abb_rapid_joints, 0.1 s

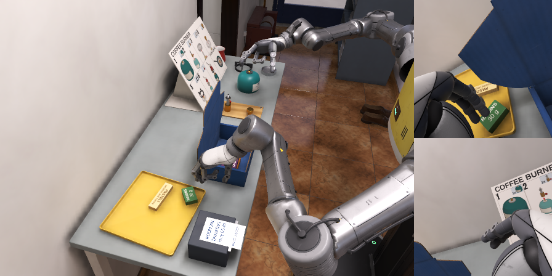R joints 5 80 -13 130 65 -24 85, 573 -303 260, 18 85 -50, 98 -21 0, 104, tips 9 -10 133, 26 112 135, 6 113 135, -11 43 71. L joints 53 48 -65 118 30 -89 89, 633 160 101, 0 0 -100, -98 -20 1, 55, tips 13 -15 134, 26 -86 135, 7 -87 135, -11 -43 72. Torso joints 720. Base. Camera 480 854 875, 19 -74 -65, -97 -24 0
T_ROB_R: MoveAbsJ [5.0,80.3,-12.7,129.6,64.7,-24.2,85.0], vmax, fine, tool0;
T_ROB_R: g_MoveTo 103.7;
T_ROB_R: Set_thumb [8.7,-10.1,133.0];
T_ROB_R: Set_index [25.9,112.3,134.9];
T_ROB_R: Set_middle [6.5,112.8,135.3];
T_ROB_R: Set_ring [-11.0,43.2,71.4];
T_ROB_L: MoveAbsJ [52.8,48.0,-65.2,118.4,30.2,-89.4,89.1], vmax, fine, tool0;
T_ROB_L: g_MoveTo 54.6;
T_ROB_L: Set_thumb [12.8,-15.5,133.9];
T_ROB_L: Set_index [25.6,-86.1,135.4];
T_ROB_L: Set_middle [7.0,-86.5,135.2];
T_ROB_L: Set_ring [-10.7,-43.5,71.9];
Set_torso [720.4];
Set_base [0.0,0.0,0.0];

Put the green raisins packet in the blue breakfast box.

T_ROB_R: MoveAbsJ [4.9,80.3,-12.6,129.7,64.7,-24.2,85.0], vmax, fine, tool0;
T_ROB_R: Set_thumb [8.8,-9.9,133.1];
T_ROB_R: Set_middle [6.5,112.7,135.4];
T_ROB_R: Set_ring [-10.9,43.1,71.9];
T_ROB_L: MoveAbsJ [53.6,44.5,-64.5,110.1,29.5,-92.1,93.3], vmax, fine, tool0;
T_ROB_L: g_MoveTo 54.8;
T_ROB_L: Set_thumb [12.6,-14.9,133.6];
T_ROB_L: Set_index [25.6,-85.9,135.4];
T_ROB_L: Set_middle [6.5,-86.5,135.2];
T_ROB_L: Set_ring [-10.7,-43.5,72.1];
Set_base [0.1,-0.1,0.0];
